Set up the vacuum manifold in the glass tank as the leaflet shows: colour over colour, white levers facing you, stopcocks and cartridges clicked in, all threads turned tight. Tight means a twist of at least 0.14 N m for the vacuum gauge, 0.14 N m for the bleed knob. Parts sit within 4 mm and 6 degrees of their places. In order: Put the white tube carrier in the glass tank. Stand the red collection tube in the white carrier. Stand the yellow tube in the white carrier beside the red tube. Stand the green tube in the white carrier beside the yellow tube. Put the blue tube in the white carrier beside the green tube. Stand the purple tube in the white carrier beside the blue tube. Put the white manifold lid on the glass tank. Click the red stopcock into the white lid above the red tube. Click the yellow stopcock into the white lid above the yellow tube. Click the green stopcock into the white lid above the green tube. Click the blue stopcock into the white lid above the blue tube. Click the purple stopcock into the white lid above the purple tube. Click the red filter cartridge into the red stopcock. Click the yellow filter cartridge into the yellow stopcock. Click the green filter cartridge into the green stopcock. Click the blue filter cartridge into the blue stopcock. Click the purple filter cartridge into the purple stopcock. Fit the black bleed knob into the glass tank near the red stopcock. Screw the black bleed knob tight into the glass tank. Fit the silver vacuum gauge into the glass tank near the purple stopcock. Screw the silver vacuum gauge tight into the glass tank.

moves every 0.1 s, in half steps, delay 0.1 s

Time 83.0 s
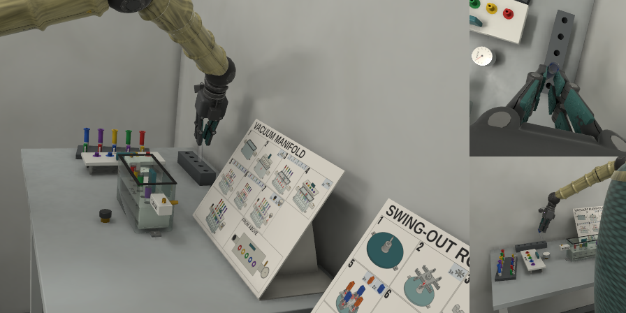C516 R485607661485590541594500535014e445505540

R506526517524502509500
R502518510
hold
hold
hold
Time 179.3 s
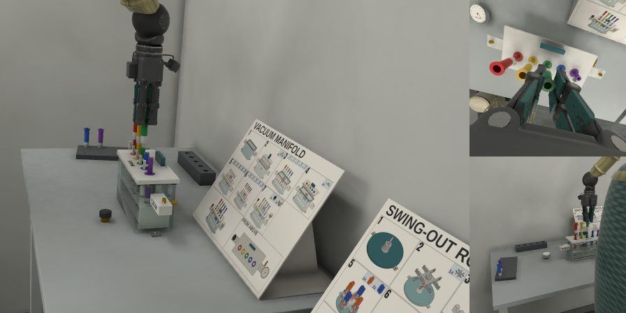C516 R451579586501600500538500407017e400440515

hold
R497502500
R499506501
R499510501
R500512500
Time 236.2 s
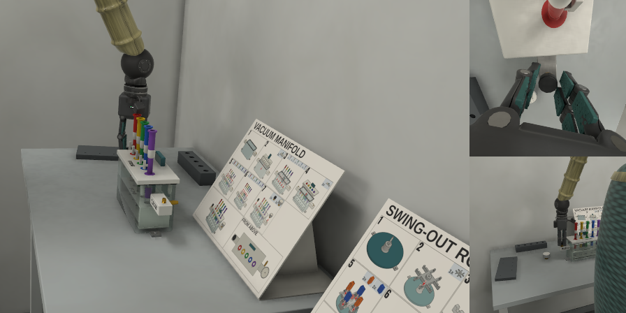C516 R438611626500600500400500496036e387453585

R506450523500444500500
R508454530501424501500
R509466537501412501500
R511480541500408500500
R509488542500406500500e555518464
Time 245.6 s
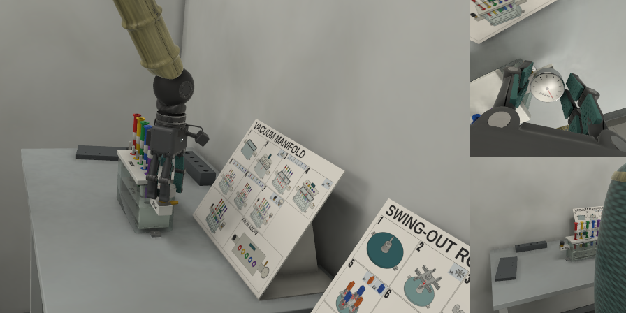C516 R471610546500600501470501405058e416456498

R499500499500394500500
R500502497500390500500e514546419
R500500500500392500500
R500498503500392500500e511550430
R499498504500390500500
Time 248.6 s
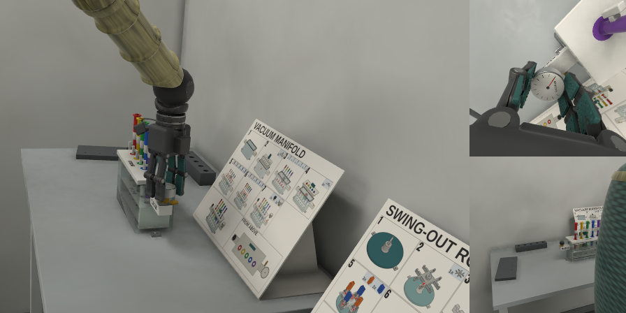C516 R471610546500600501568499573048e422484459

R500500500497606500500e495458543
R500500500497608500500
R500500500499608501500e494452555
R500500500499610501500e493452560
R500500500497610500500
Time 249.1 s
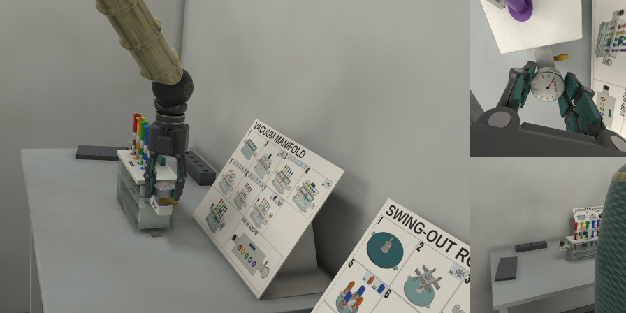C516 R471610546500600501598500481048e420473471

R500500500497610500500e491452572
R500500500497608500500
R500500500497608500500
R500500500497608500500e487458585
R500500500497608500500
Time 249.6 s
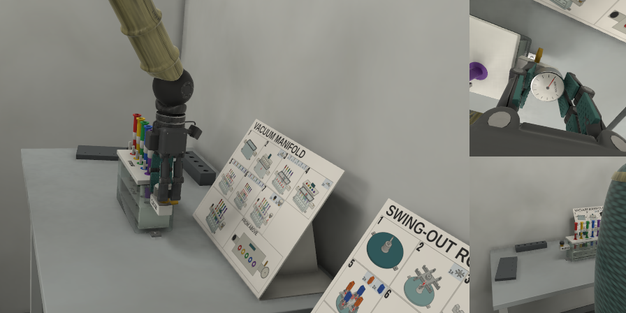C516 R471610546500600501544501410048e417460490

R501498499497600500500
R501498499497560500500
hold
hold
R500500500500500500500
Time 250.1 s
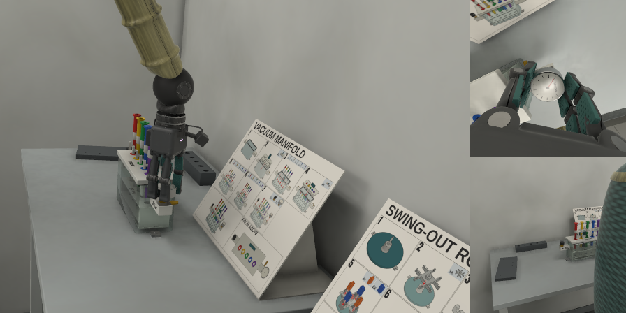C516 R471610546500600501467501405048e415454505

R500500500
hold
hold
hold
R500500500500500500500
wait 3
R500500500499498499510
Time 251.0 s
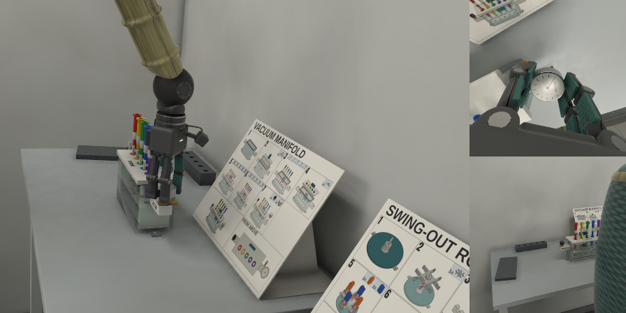C516 R471610546500600501467501406048e415454505

R500498500499492499500
R500498500500454500500
R499500501500412500500
R499500499500392500500e515536418
R500500500500390500500
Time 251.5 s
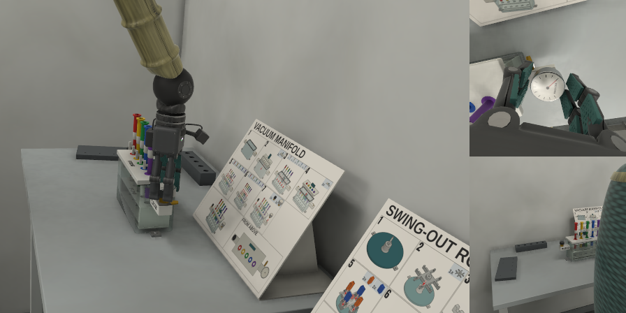C516 R471610546500600500500500400058e416456499

R500500500500392500500e514546416
R499500501500392500500
R499500501501392501500
R499500501501390501500e510552432
R499500501500392500500
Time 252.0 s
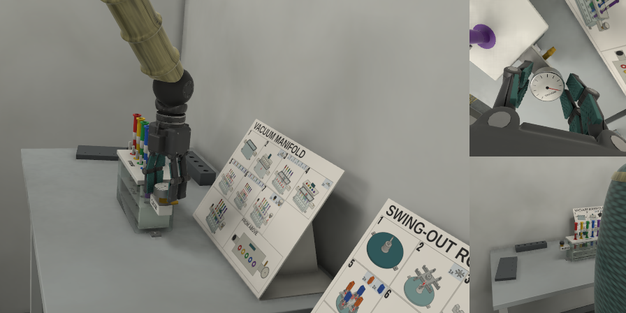C516 R471610546500600500587500450058e419468477

R499500501500392500500e509550442
R500498503500392500500
R500500500501392501500
R500500500501394501500e505544460
R499500501503394500500
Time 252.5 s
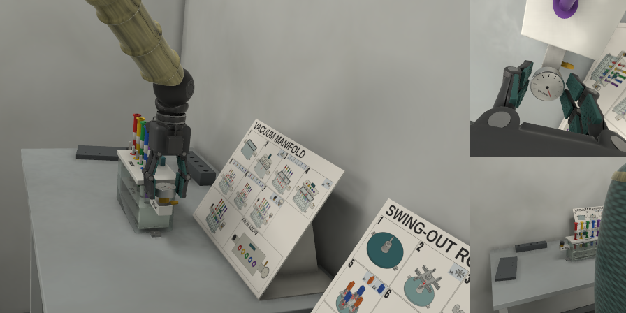C516 R471610546500600500588501548058e421481463

R499500501501396499500e504538467
R499500501500398500500
R499500501500396500500e502532474
R499498501500396500500
R499500501500398500500e502530480
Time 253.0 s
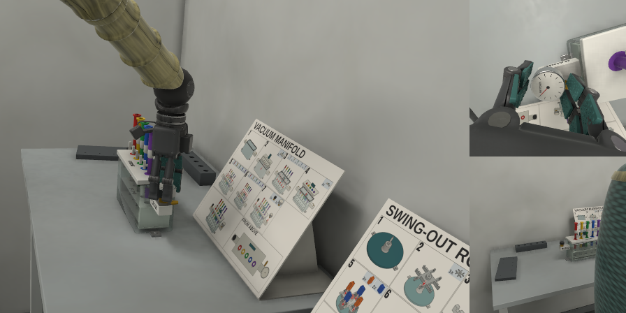C516 R471610546500600500507500600058e422491454

R499498501501398501486
R500500500501424501500
R500500500500466500500
R499500501500520500500
R497498503500570500500e499484510
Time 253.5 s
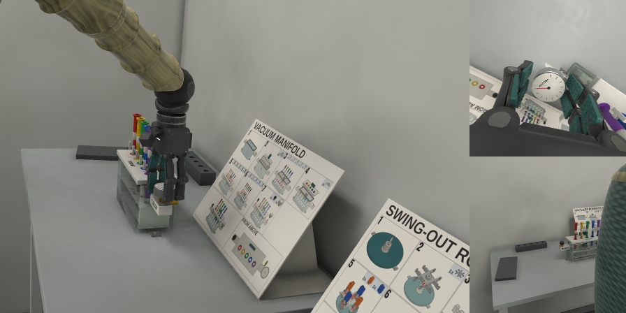C516 R471610546500600500438500579058e423496451

R499498501499598499500e499480513
R499498501499604499500
R500500500499602499500
R500500500499602499500e498470523
R500500500500604500495
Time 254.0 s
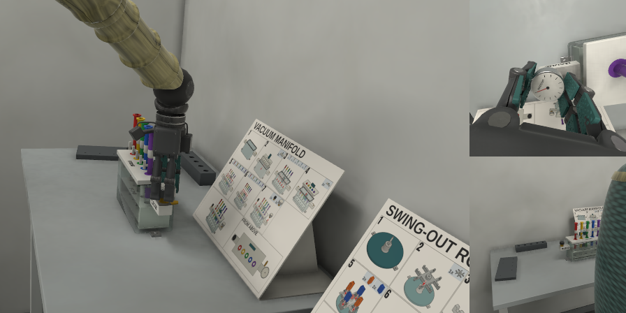C516 R471610546500600500517500599048e422490455

R500500500499604501500e498466528
R500500500497604500500
R500500500497606500500e496458538
R500500500497608500500
R500500500497608500500e495456548
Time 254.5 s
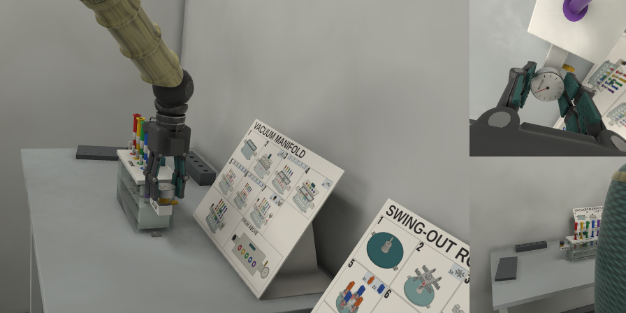C516 R471610546500600501588500548048e421481463

R500500500497608500500
R500500500499610501500e493452557
R500500500499608501500
R500500500497608500500e491452569
R500498500497608500500
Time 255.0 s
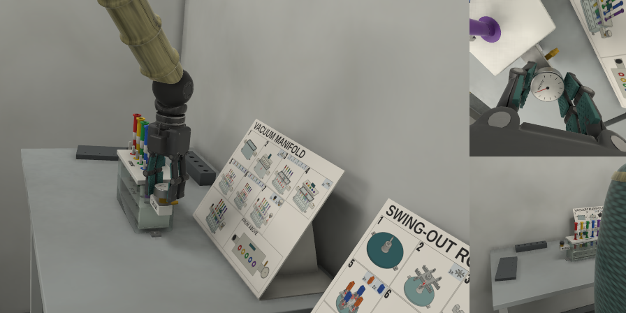C516 R471610546500600501581501441048e419468477

R500498500497610500500
R500498500497608500500e487458585
R500498500497608500500
R500498500497594500500
R500498500497554500500e492482548
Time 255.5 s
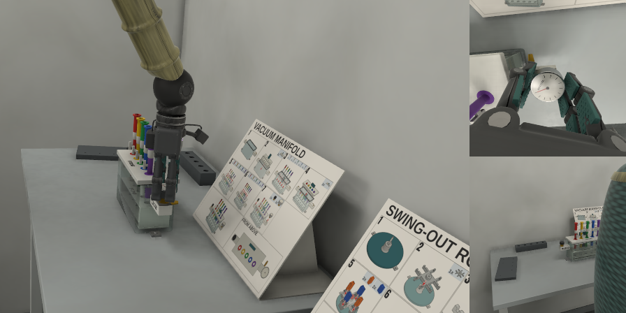C516 R471610546499600501491501400048e416457498

hold
R501498499497502500500
hold
R500498500
R499500501500500500500
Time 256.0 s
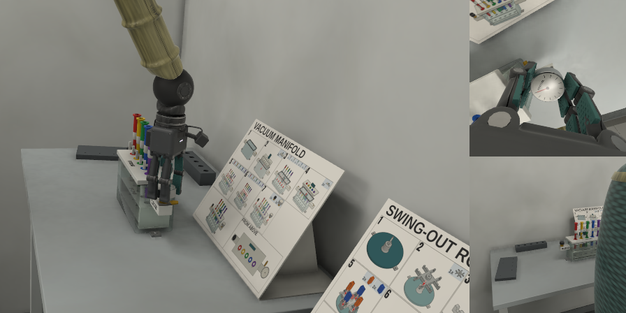C516 R471610546500600501467501405048e415455503

hold
hold
hold
R500498500500500500510
R500498500499492499500
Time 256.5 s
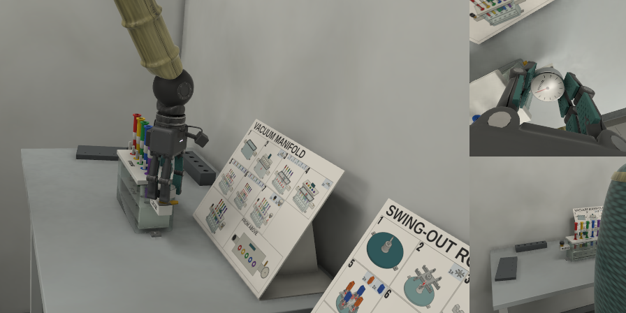C516 R471610546500600501467501406048e415455503

R500500500499454499500
R499500501500414500500e512526436
R499500499500394500500
R500500497500392500500e513542415
R500500503500392500500
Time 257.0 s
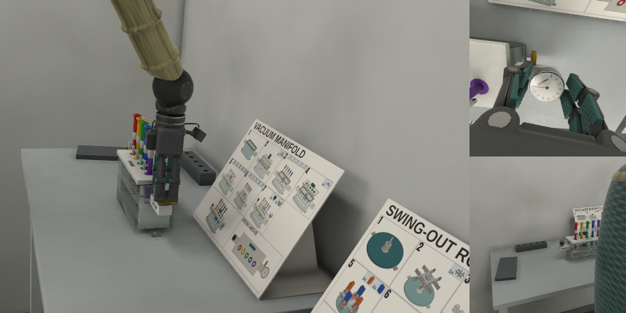C516 R471610546500600500531500405058e417459493

R500498503500390500500e514550422
R499498501500392500500
R500500500501392501500e510550435
R499502501501390501500
R499500501500392500500e508550446
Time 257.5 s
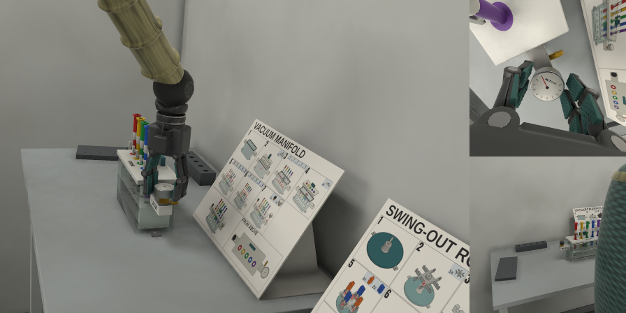C516 R471610546500600500598500479058e420472472

R499500501500392500500
R499500501500392500500e506546456
R499500501501392501500
R500500500501396501500
R500500500500396500500e504538470
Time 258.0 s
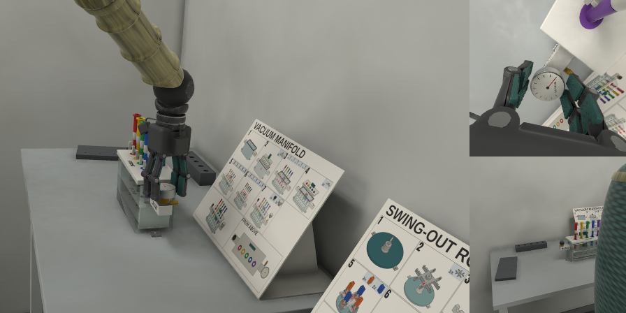C516 R471610546500600500569500572058e422485460

R499498501500396500500
R499498501501396501500
R499500501501396501500e502528480
R499500501501396499500
R499500501501398499486e502534477
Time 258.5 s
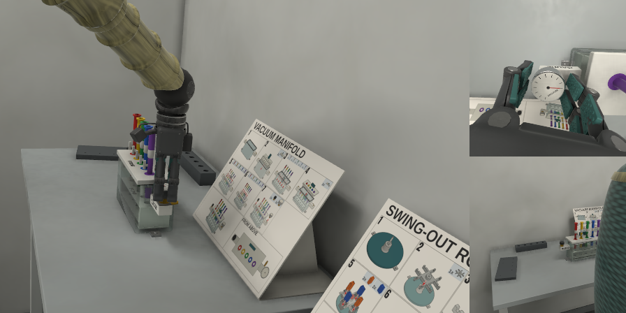C516 R471610546500600500478500597058e423493453

R499498501500424500500e502538477
hold
R500500500500522500500
R500500500500570500500e500486508
R500500500500598500495
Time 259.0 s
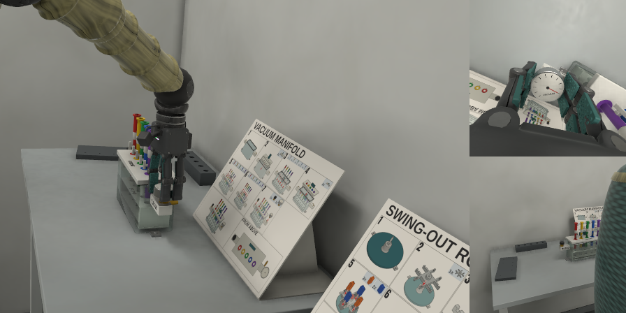C516 R471610546500600500451500587048e423499450

R500500500500604500500e499478513
R500500500499604499500
R500500500499604499500e499476518
R500500500499602499500
R500500500499604501500e499470524
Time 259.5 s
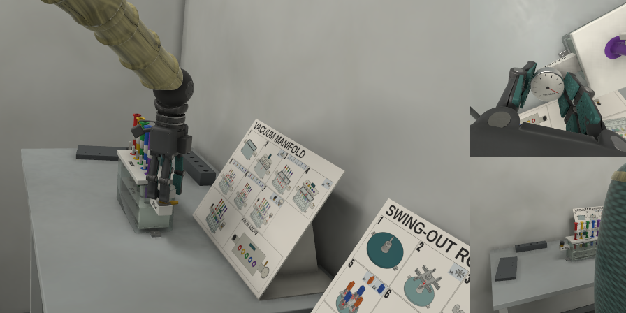C516 R471610546500600500536500593048e423493453

R500500500497604500500e499468527
R500500500497604500500
R500500500497606500500e496460535
R500500500497606500500
R500500500497606500500e496458541
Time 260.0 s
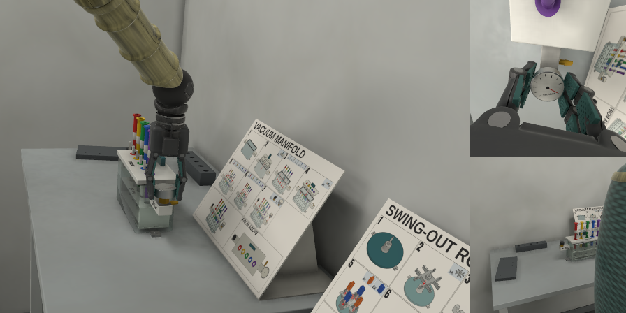C516 R471610546500600501599500511048e422484460

R500500500499608501500
R500500500500610500500e495454551
R500500500497608500500
R500500500497608500500e493452562
R500500500497608500500
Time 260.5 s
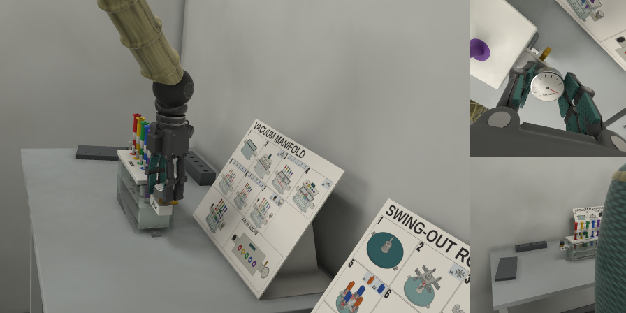C516 R471610546500600501561501421048e420472473

R500500500499608499500e490452574
R500500500497610500500
R500500500497598500500e489460578
R500500500497558500500
hold
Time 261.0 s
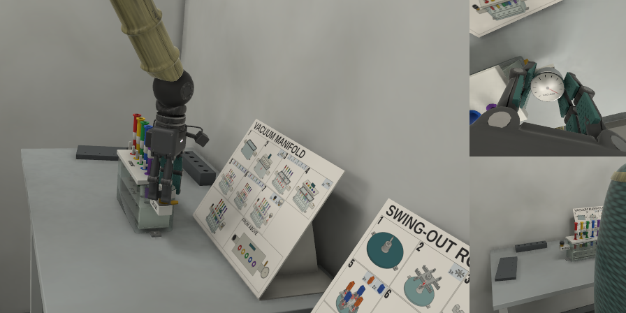C516 R471610546500600501471501404048e417460491

R501500499497502500500
hold
R499500501500500500500
hold
hold
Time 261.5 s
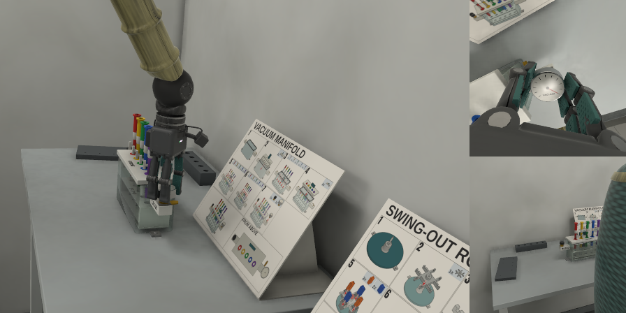C516 R471610546500600501468501405048e417459493

hold
R500500500500500500510
R500500500497494500500
R500500500497456500500
R499498501500412500500e510534435
R500500500501394501500
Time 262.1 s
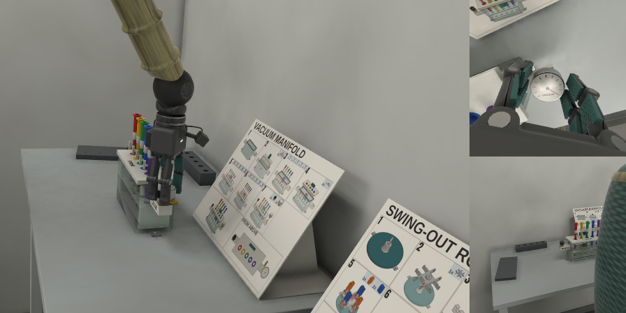C516 R471610546500600499481499402058e417460492

R501500499501392501500e511550422
R500500500500392500500
R499500501501390499500e509550433
R497498503501390501500
R499500501501390501500e509550448
